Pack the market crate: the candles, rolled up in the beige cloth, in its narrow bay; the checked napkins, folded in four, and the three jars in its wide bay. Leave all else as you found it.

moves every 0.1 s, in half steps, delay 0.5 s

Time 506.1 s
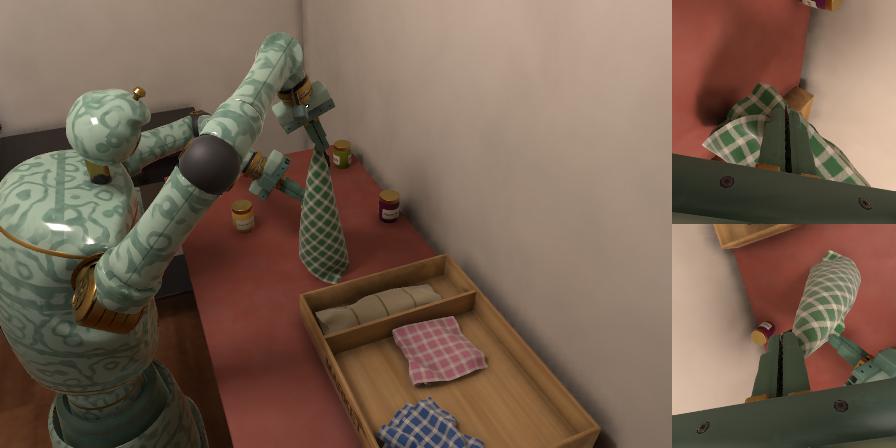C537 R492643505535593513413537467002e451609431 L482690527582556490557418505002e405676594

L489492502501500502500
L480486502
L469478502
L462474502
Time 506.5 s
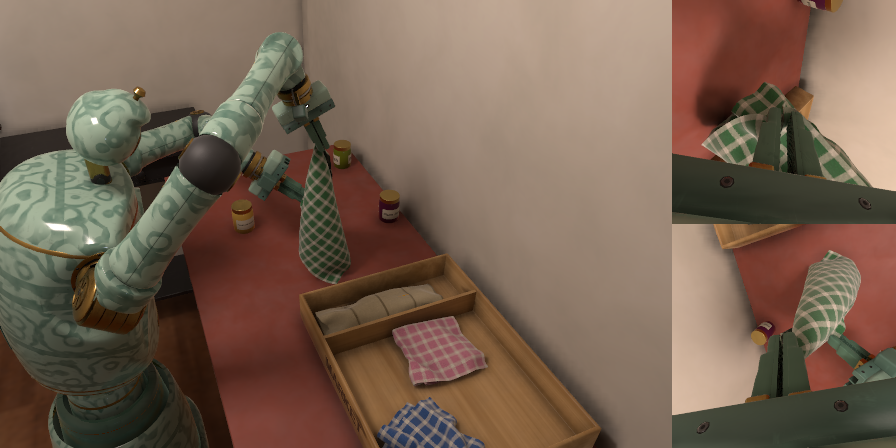C537 R492642505535593513413538467002e451609430 L482690527582556491557418505038e405676595

L464476505498500501500
L477490511489504509500
L490502518480506517500
L496510521474508520500
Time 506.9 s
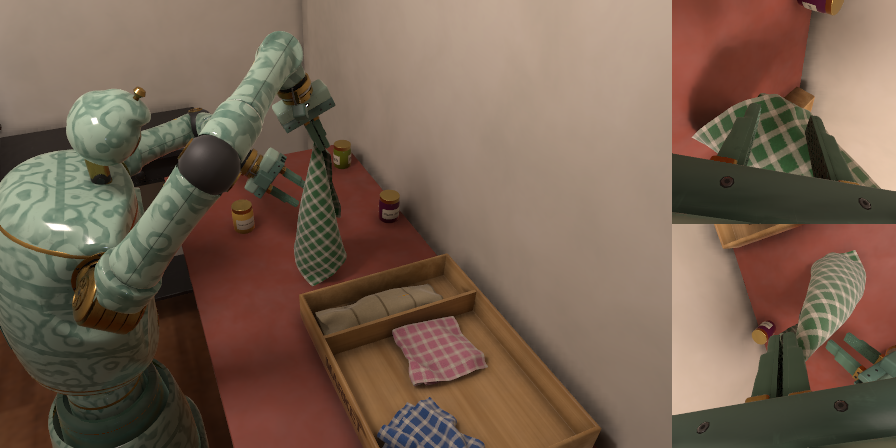C537 R492642504535593514413537467002e451609430 L478688528582557491557418505044e404674596

L496510521473510521500
L496510521472510519500
L496508521472508519500
L496508521473508521500
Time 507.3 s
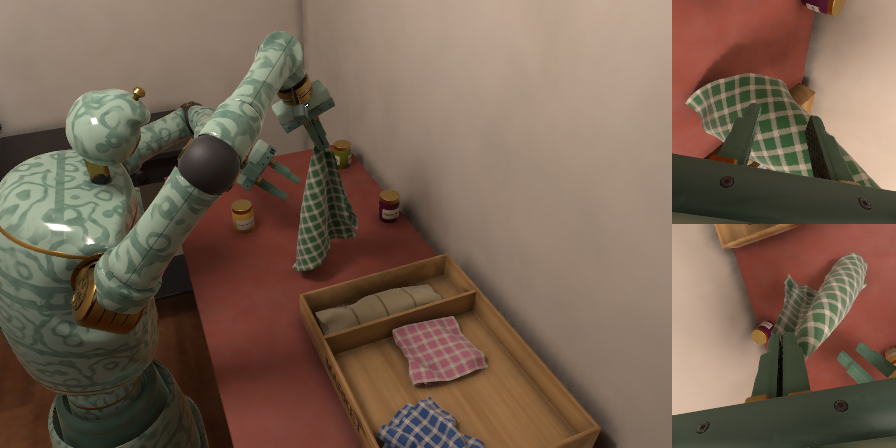C537 R492642504535593514413538467002e451609430 L473686530578561485562422510044e398672599

L496508521473508521500
L494508522473508521500
L496508521472508519500
L499508514472506519500
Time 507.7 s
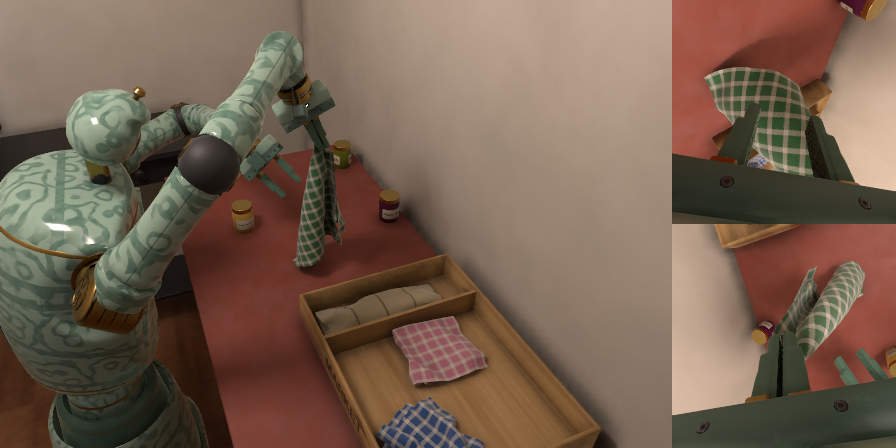C537 R492642504535593514413538467002e451609430 L472688534569566470572433518044e392674603

L501512506474502520500
L502512503476502519500
L502514503476502519500
L503512505475500521500
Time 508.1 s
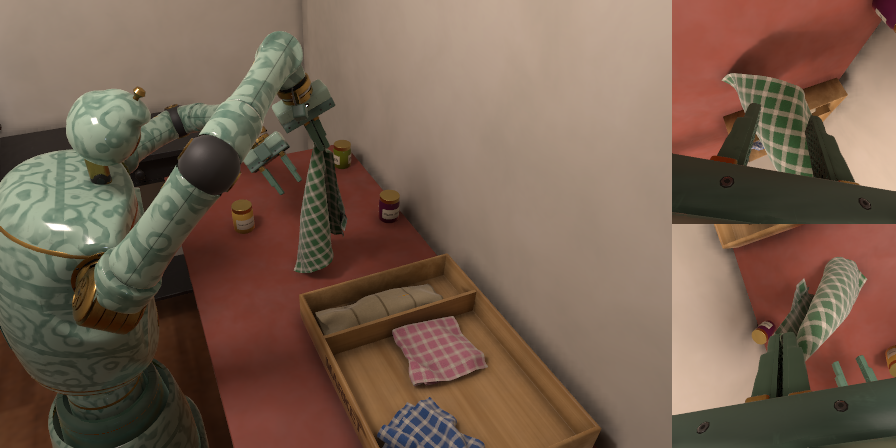C537 R492642505535593514413538467002e451609430 L471690539555567451583451526044e386677605

L502512503475500521500
L502512503474502520500
L502512503476502519500
L502506503485500511500
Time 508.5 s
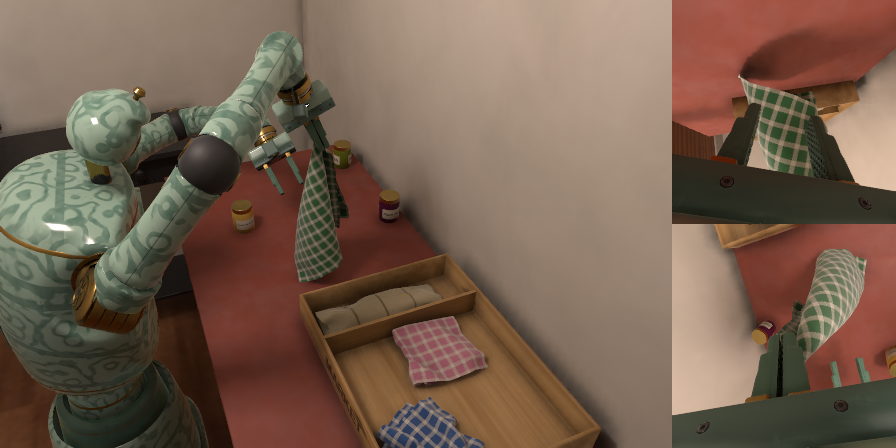C537 R492642504535593514413538467002e451609430 L472692540545564438589469532044e386680604

hold
L499498498500500500500
hold
hold
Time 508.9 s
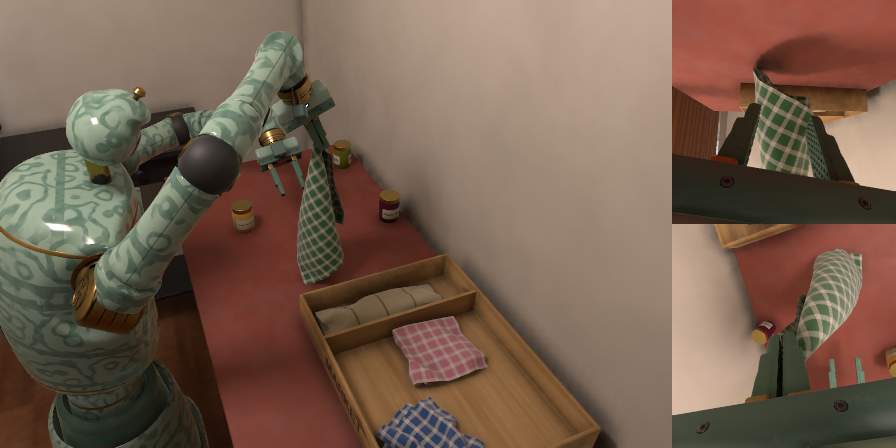C537 R492642504535593514413538467002e451609430 L472695541536559428593486535044e387682604

hold
hold
hold
hold
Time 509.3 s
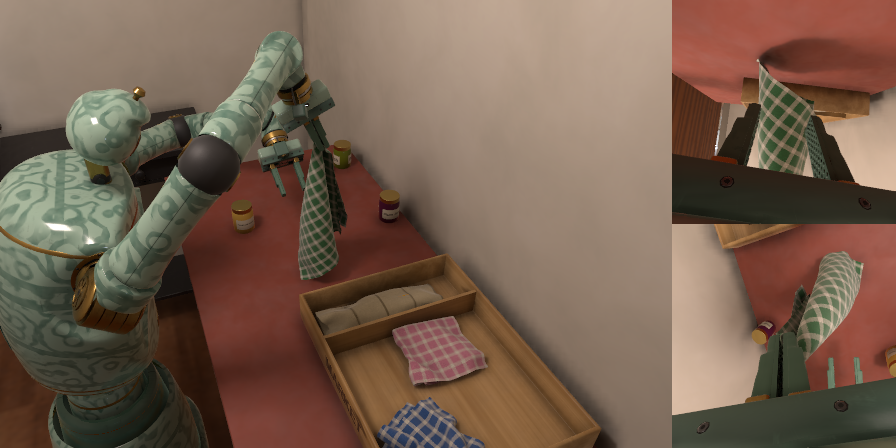C537 R492642504535593514413538467002e451609430 L473695541534557425593491536044e388683603

hold
hold
hold
hold
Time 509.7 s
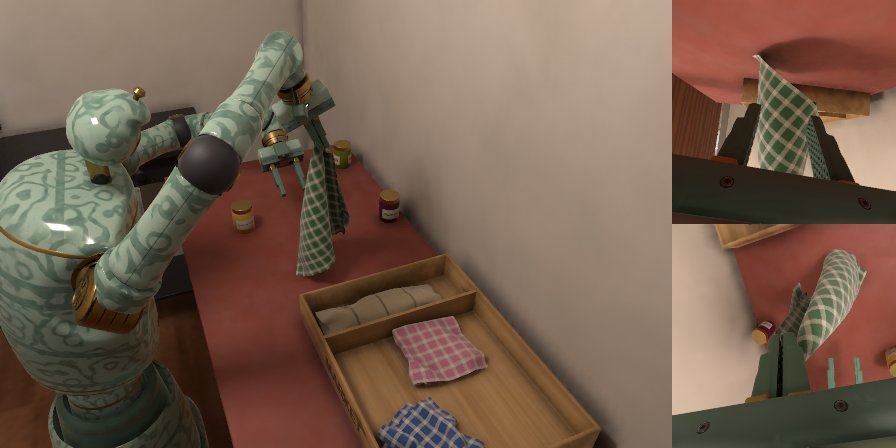C537 R492642504535593514413537467002e451609430 L473695541534557425593491536044e388683603

hold
hold
hold
hold
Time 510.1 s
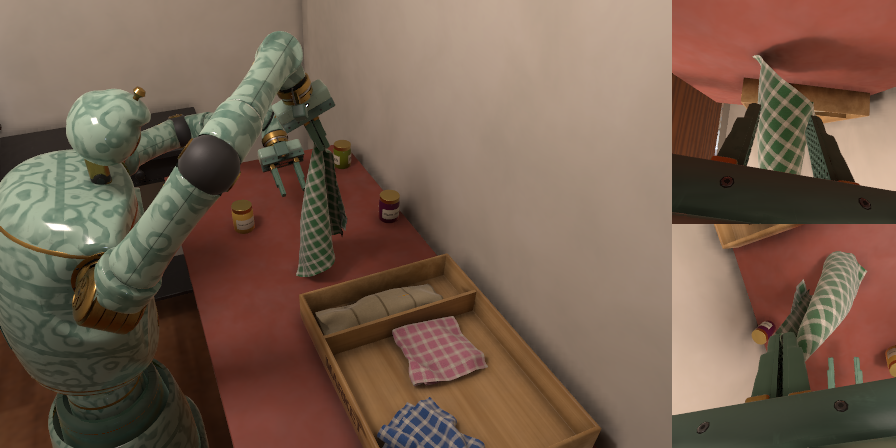C537 R492642505535593514413537467002e451609430 L473695541534557425593491536044e388683603

hold
hold
hold
hold
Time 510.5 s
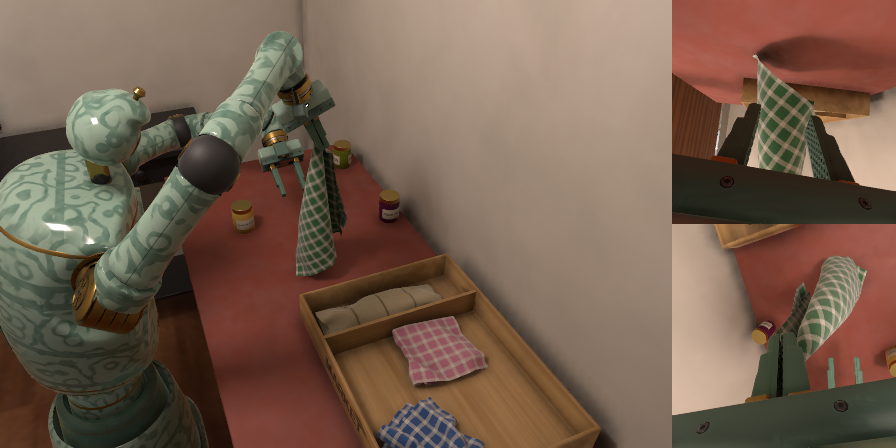C537 R492642505535593514413537467002e451609430 L473695541534557425593491536044e388683603

hold
hold
hold
hold
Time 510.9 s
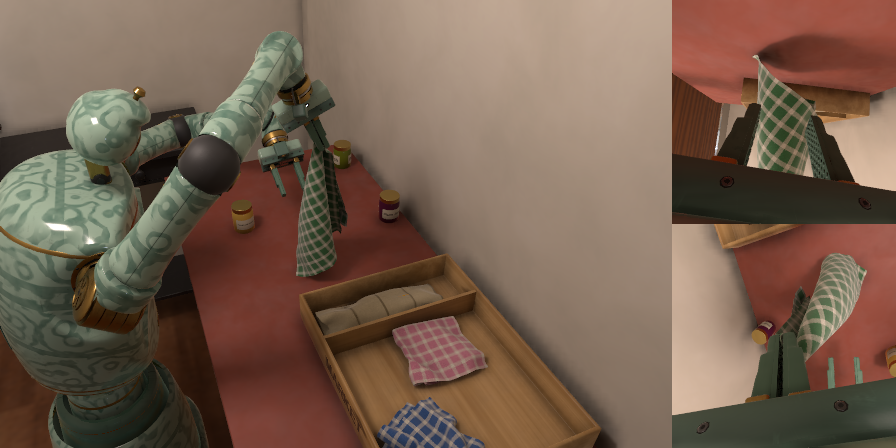C537 R492642505535593514413537467002e451609430 L473695541534557425593491536044e388683603

hold
hold
hold
hold
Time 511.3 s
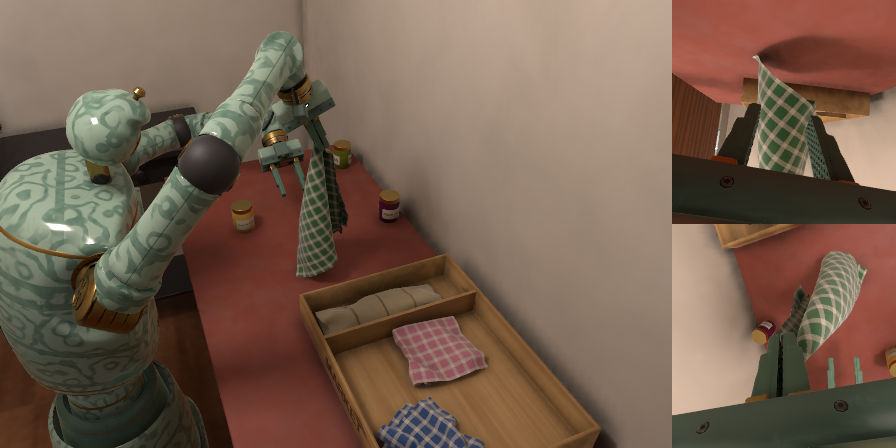C537 R492642505535593514413537467002e451609430 L473695541534557425593491536044e388683603

hold
hold
hold
hold
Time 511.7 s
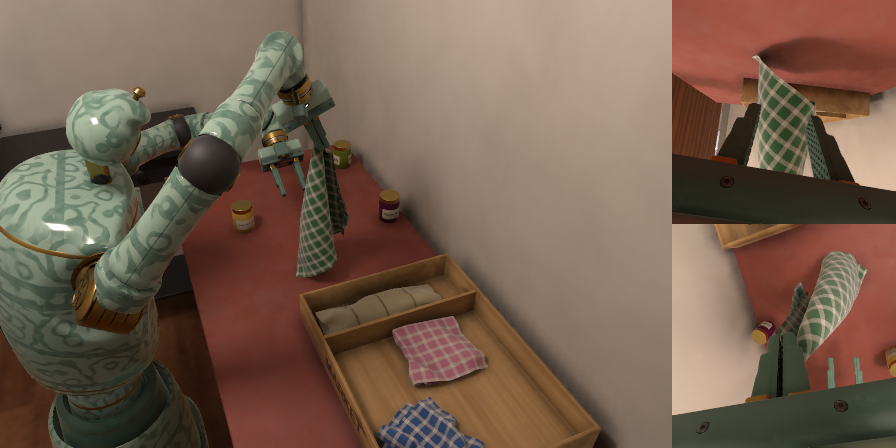C537 R492642505535593514413537467002e451609430 L473695541534557425593491536044e388683603

hold
hold
hold
hold
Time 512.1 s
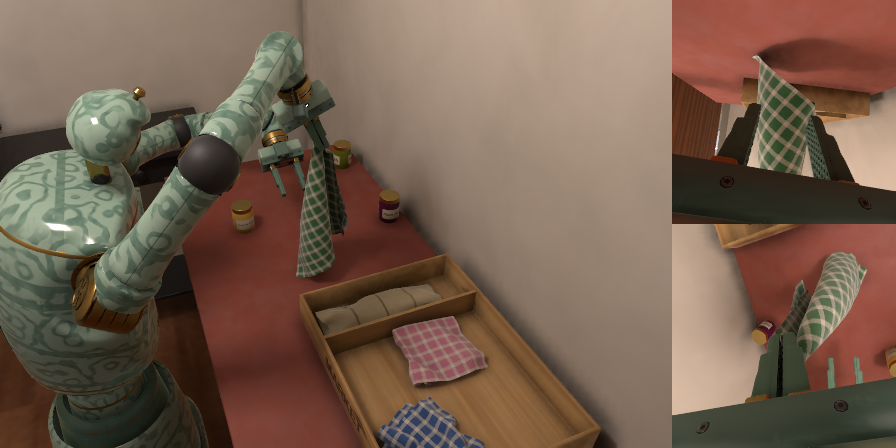C537 R492642505535593514413537467002e451609430 L473695541534557425593491536044e388683603

hold
hold
hold
hold
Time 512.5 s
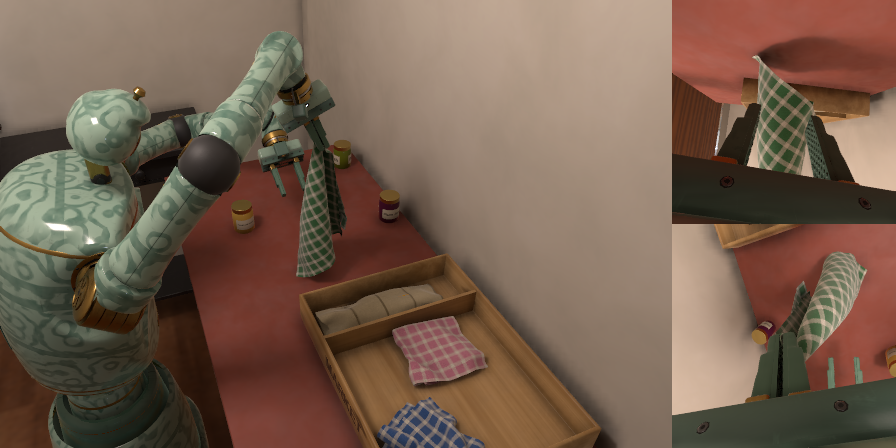C537 R492642505535593514413537467002e451609430 L473695541534557425593491536044e388683603

hold
hold
R499494498499498498500
R499488498498496497500
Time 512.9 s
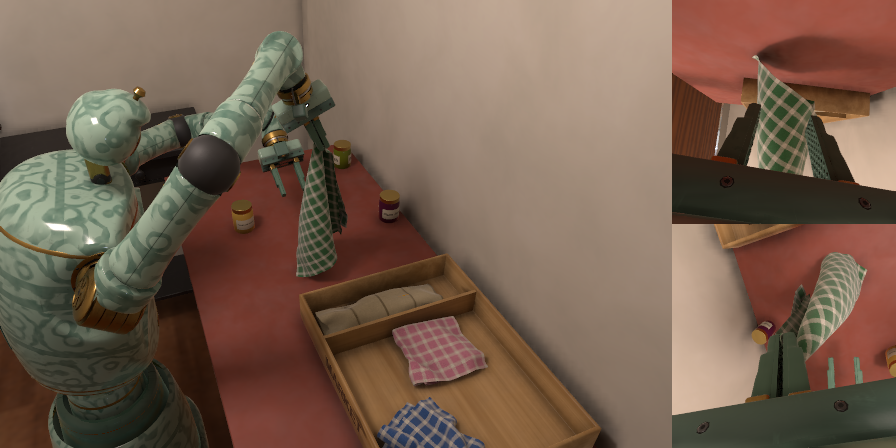C537 R492642505535593514413537467002e451609430 L473695541534557425593491536044e388683603

R500486500498494497500
R500486500498492497500
R499486498498490497500
R499486498497488495500
R499484498495486496500
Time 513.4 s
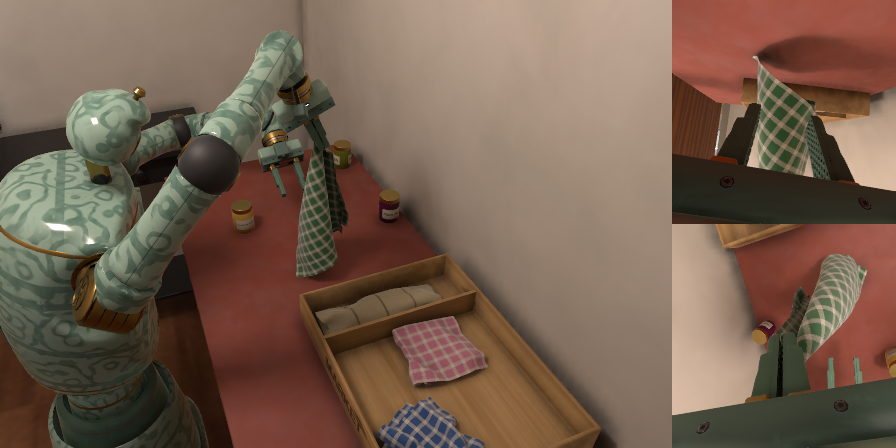C537 R492641504536592513414538465002e451609430 L473695541534557425593491536044e388683603

R498486501493484495500
R498486501493482495500
R500488500491480493500
R501492497491476493500
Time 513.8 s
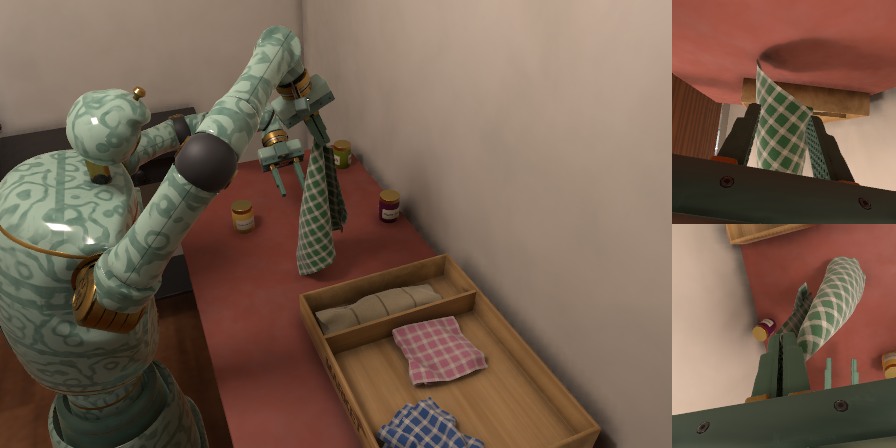C537 R492638504537592514418540459002e450608430 L473695541534557425593491536044e388683603

R499496498490474494500
R500498500489470493500
R500500500486466492500
R499500498485462490500
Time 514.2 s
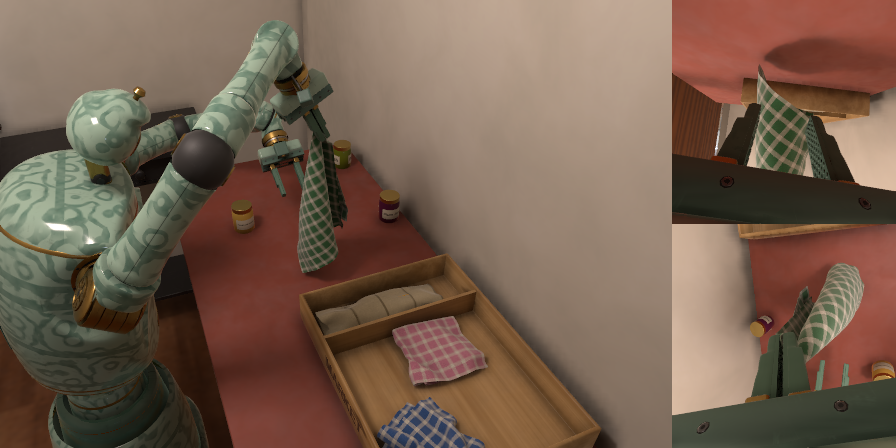C537 R492636505539591514425540447002e449607431 L473695541534557425593491536044e388683603

R499498498483462491500
R500498500482458492500
R500498500480456493500
R502500499479454492500
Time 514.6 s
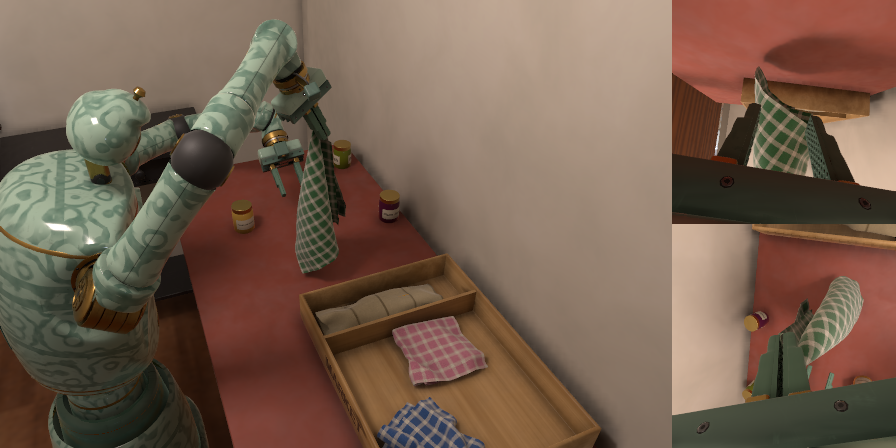C537 R493636505540590515441538429002e449607430 L473695541534557425593491536044e388683603

R501498497478452490500
R500498500476448491500
R500498500474446492500
R502500499474446492500
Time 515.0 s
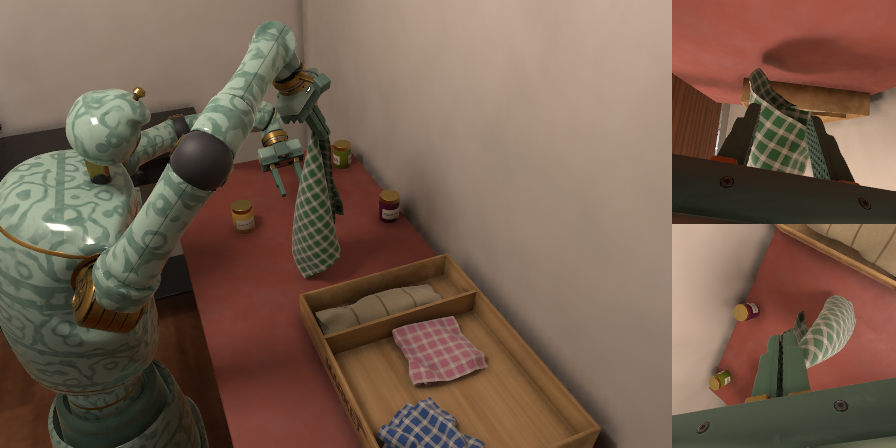C537 R493636505541590516464532412002e449607430 L473695541534557425593491536044e388683603

R502500499476446491500
R501498497476446491500
R499498498473446490500
R500498500473446490500
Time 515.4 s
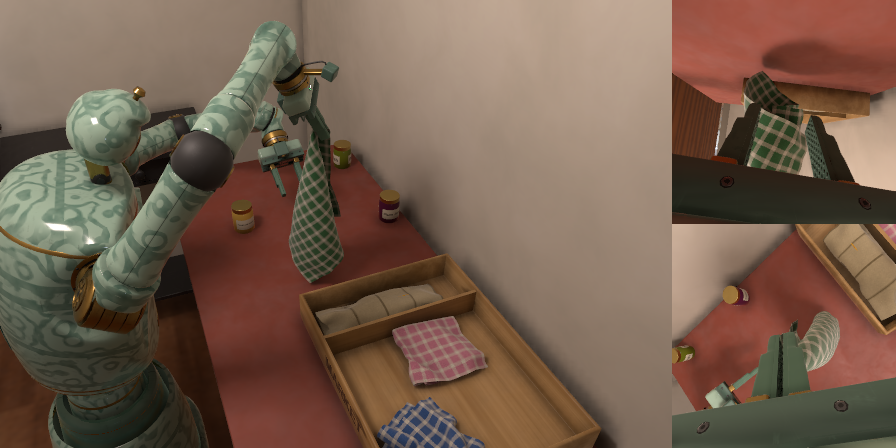C537 R493635504541590515504515401002e449607430 L473695541534557425593491536044e388683603

R500498500476446491500
R502498499477448493500
R501498497477448493500
R500500500477452493500
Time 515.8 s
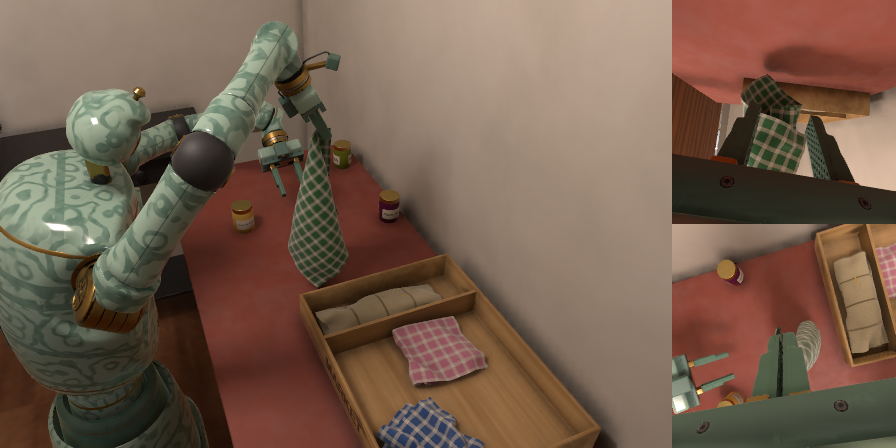C537 R494636504541590515542496409002e449607430 L473695541534557425593491536044e388683603

R500500500479454492500
R500500500479456492500
R501498497482458492500
R499498498483462494500
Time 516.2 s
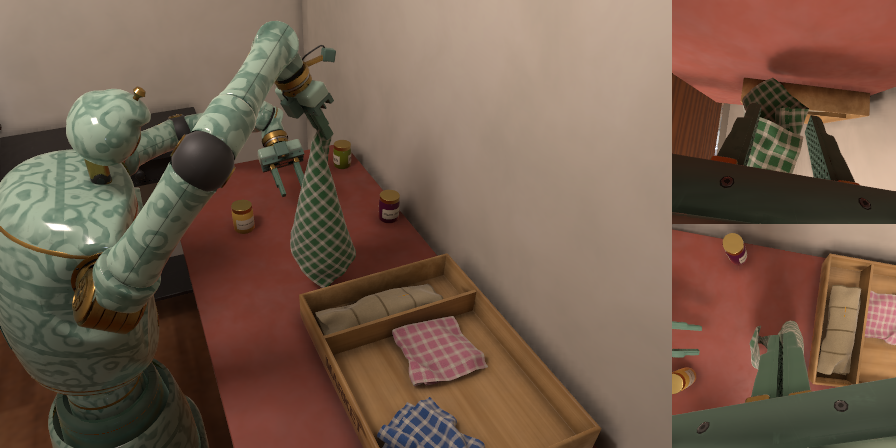C537 R494635504541590516572479433002e449607430 L473695541534557425593491536044e388683603

R499498498485466495500
R500498500485470495500
R500498500487472494500
R500500500488474495500
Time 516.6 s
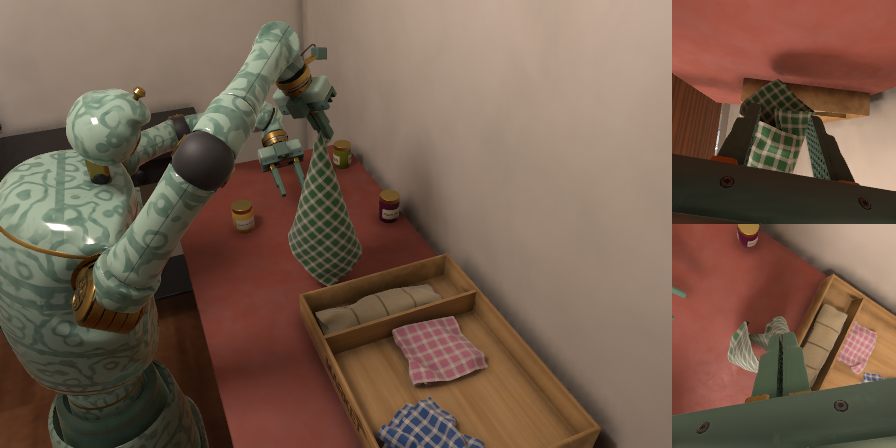C537 R495636504541590515586468459002e449608430 L473695541534557425593491536044e388683603

R499500498489476497500
R499498498492480498500
R499498498494484497500
R499498498494486497500
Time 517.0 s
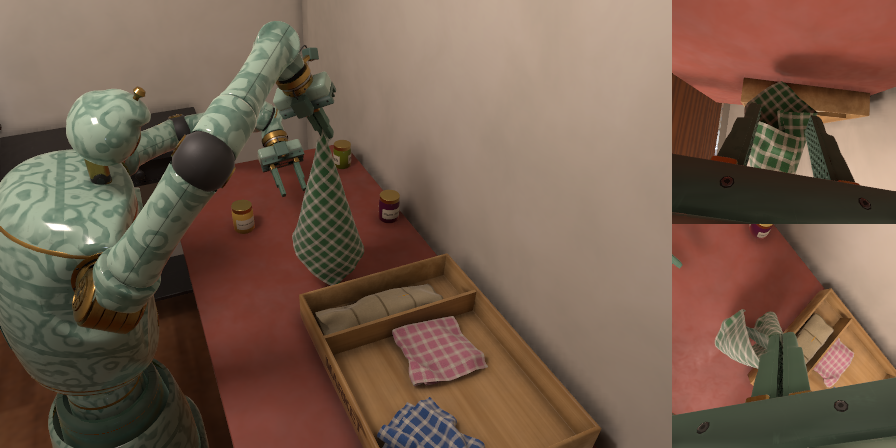C537 R495635504541590516591460487002e449608430 L473695541534557425593491536044e388683603

R500500500494488497500
R500500500495490499500
R500500500495492499500
R499498498497492499500
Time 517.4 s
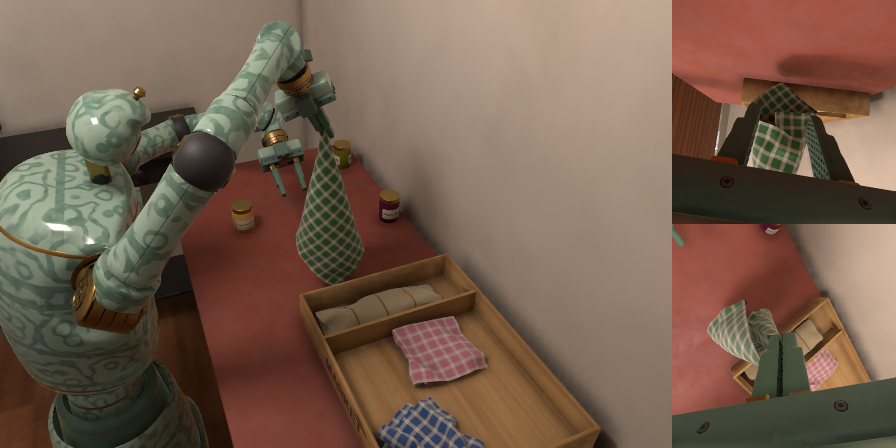C537 R495635504541590516591458504002e449608430 L473695541534557425593491536044e388683603

R497498499497494499500
hold
hold
hold
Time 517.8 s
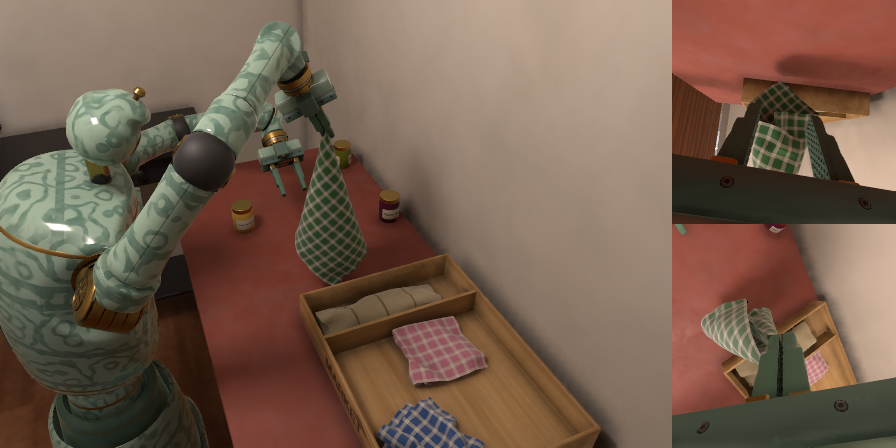C537 R495636504541590515590457512002e449608431 L473695541534557425593491536044e388683603

hold
hold
hold
hold
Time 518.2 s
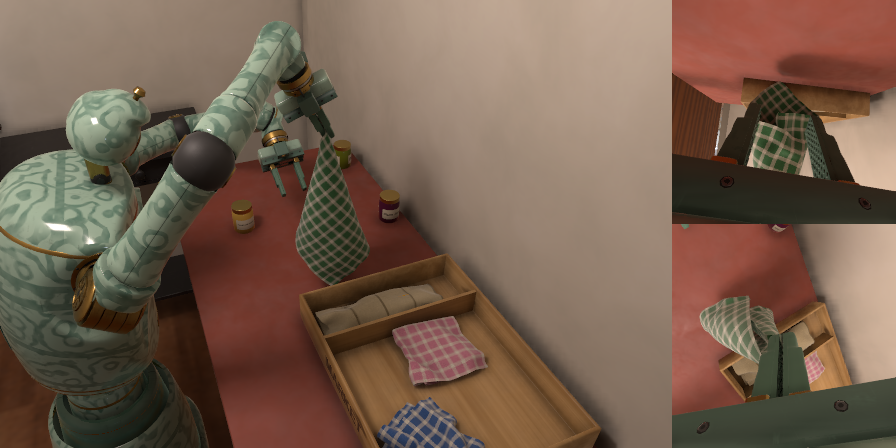C537 R495636504541590515589457515002e449608431 L473695541534557425593491536044e388683603

hold
hold
hold
hold
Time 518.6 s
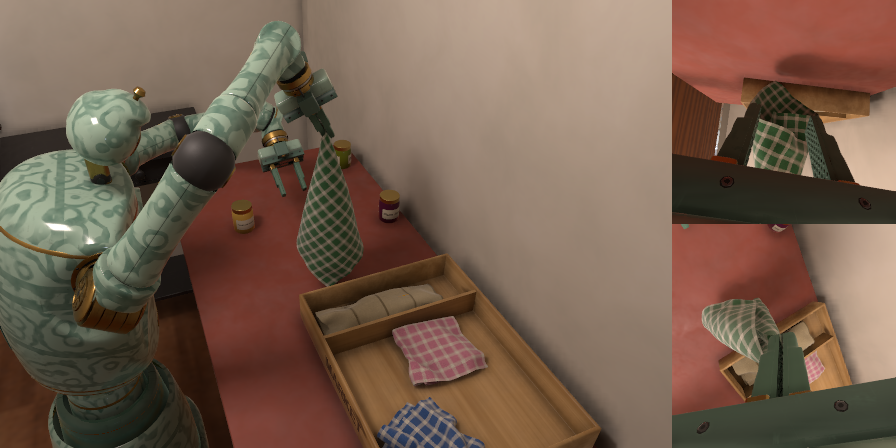C537 R495636504541590515589457515002e449608431 L473695541534557425593491536044e388683603

hold
hold
hold
hold
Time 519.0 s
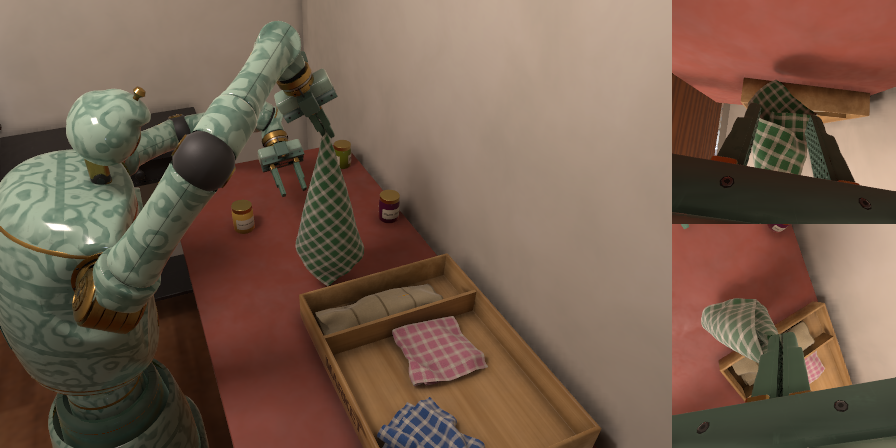C537 R495636504541590515589457515002e449608431 L473695541534557425593491536044e388683603

hold
hold
hold
hold
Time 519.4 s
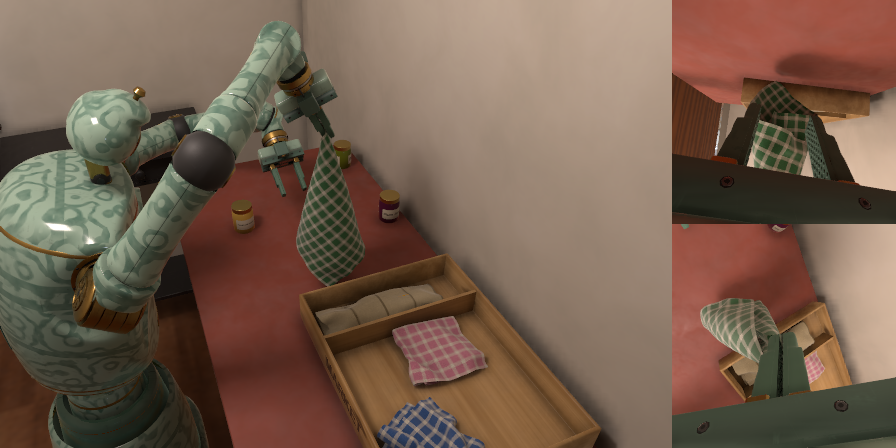C537 R495636504541590515589457515002e449608431 L473695541534557425593491536044e388683603

hold
hold
hold
hold
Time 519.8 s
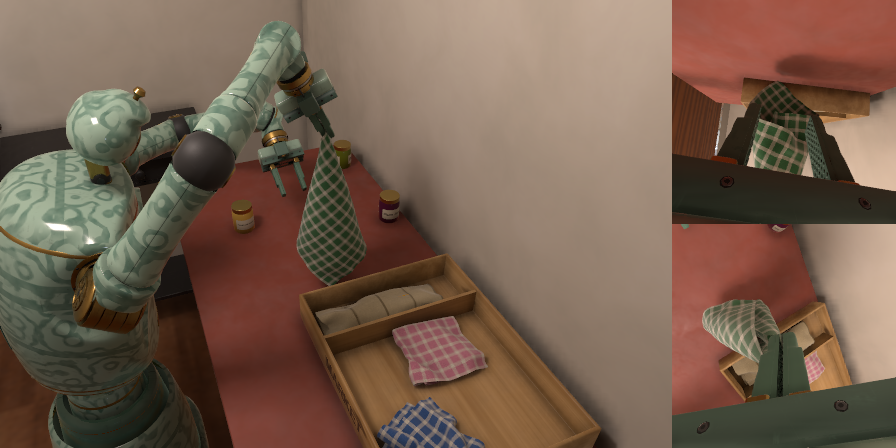C537 R495636504541590515589457515002e449608431 L473695541534557425593491536044e388683603

hold
hold
hold
hold
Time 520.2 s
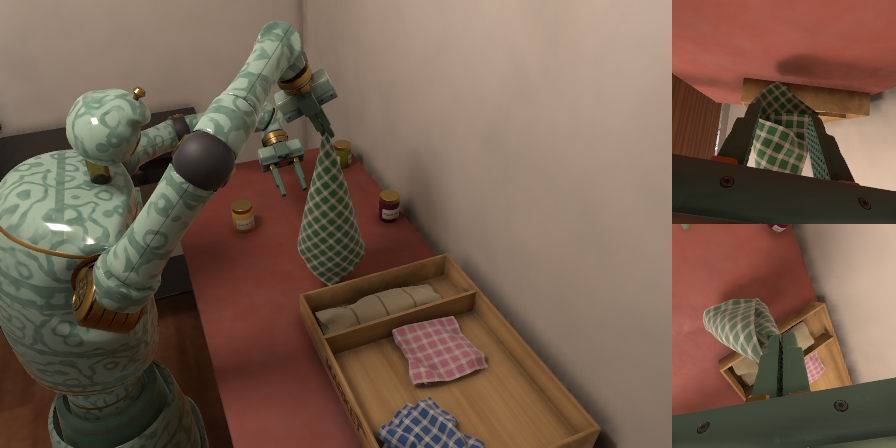C537 R495636504541590515589457515002e449608431 L473695541534557425593491536044e388683603

hold
hold
hold
hold
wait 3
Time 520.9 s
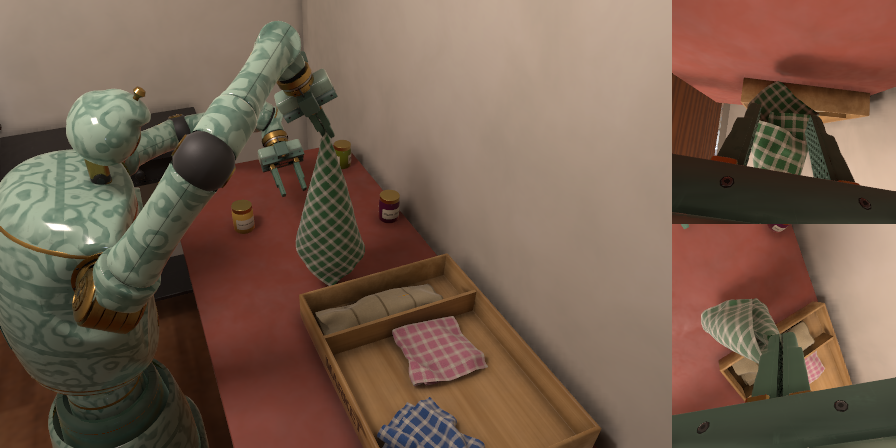C537 R495636504541590515589457515002e449608431 L473695541534557425593491536044e388683603

hold
hold
hold
hold
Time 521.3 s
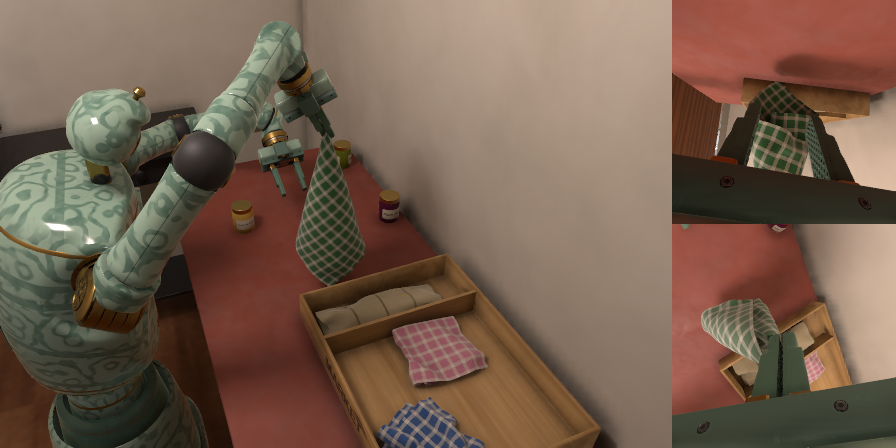C537 R495636504541590515589457515002e449608431 L473695541534557425593491536044e388683603

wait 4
R499498498499496498500
R499498498497494499500
R500498500497492499500
R500500500496490498500
R500500500494486497500
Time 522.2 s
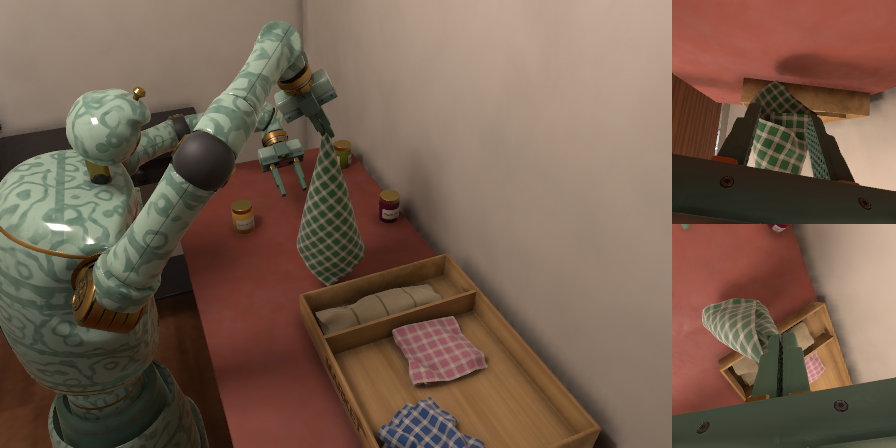C537 R495636504541590515589457515002e449608431 L473695541534557425593491536044e388683603

R499498498492484498500
R500498500491480496500
R501498502488476495500
R503498501485470495500
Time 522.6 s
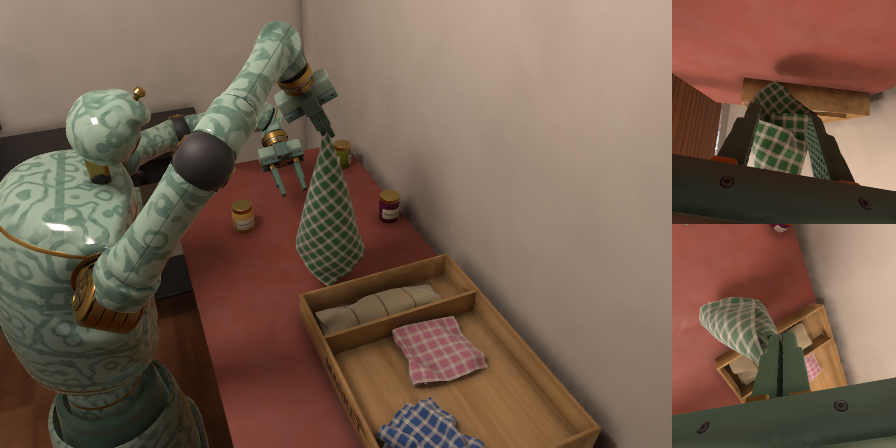C537 R495636504541590516588456521002e449608430 L473695541534557425593491536044e388683603

R502500499485466495500
R502500499483462494500
R503498501482458492500
R502498503480456493500
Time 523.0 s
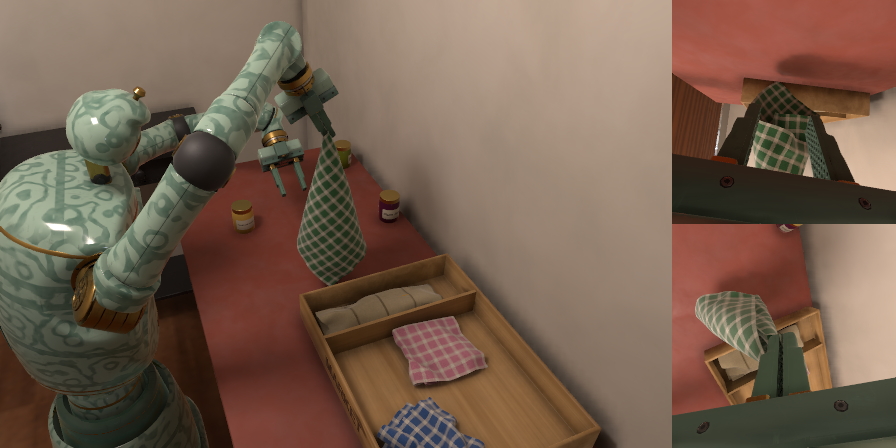C537 R496635504541590516582456536002e449608431 L473695541534557425593491536044e388683603

R503498501479454492500
R503498501479454492500
R502498499479454492500
R503500501480456493500
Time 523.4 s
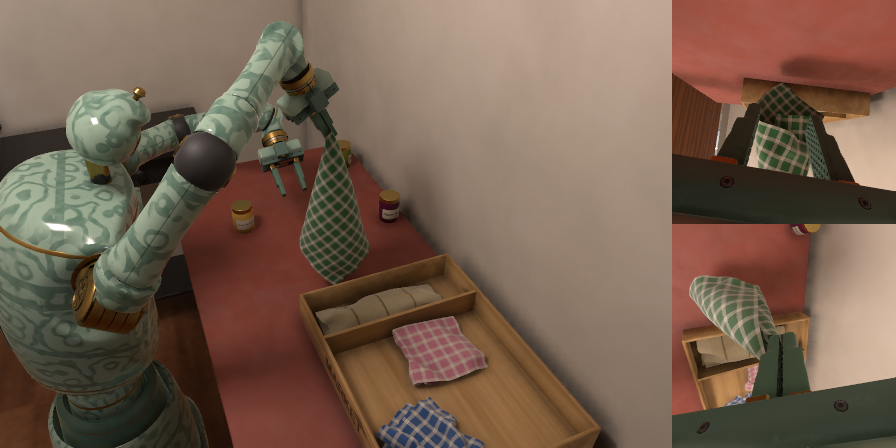C537 R496636505541590516567459562002e450608431 L473695541534557425593491536044e388683603

R503498501480458493500
R503498501482460492500
R500498500483464494500
R500498500485468495500
